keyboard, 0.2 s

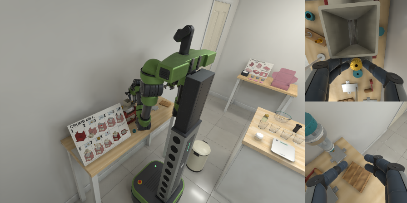R 260 784 1549, -12 77 63, 98 1 17, 36, tips 0 -27 145, 12 26 146, -12 26 146. L -105 811 1244, -1 100 0, -65 -1 76, 24, tips 0 22 144, 12 -18 146, -12 -21 147. Base. Camera 981, 6 53 84, 99 -11 0

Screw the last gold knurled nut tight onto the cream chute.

R> x1 L> q3 z2 index 0 -1 1
